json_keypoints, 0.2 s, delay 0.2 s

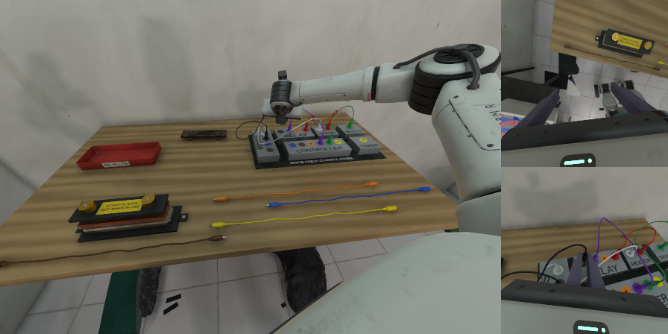R 669 -473 100, 57 -50 -65, -66 -75 0, 12. L 411 326 286, 0 0 -100, 0 -100 0, 128. Base. Head -29 42. Camera 144 -40 438, 66 -36 -66, -48 -88 0
{"right": {"points": [601.0, -412.5, 178.1, 679.5, -461.2, 99.9, 658.6, -484.8, 99.9]}, "left": {"points": [410.8, 325.6, 406.3, 410.9, 251.6, 286.3, 410.8, 399.6, 286.3]}, "base": [0.0, 0.0, 0.000], "head": [-0.498, 0.726]}

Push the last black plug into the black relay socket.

{"right": {"points": [606.1, -417.1, 160.0, 681.5, -470.1, 82.6, 668.2, -485.2, 82.5]}, "left": {"points": [410.6, 325.6, 406.6, 410.7, 251.6, 286.6, 410.6, 399.6, 286.6]}}
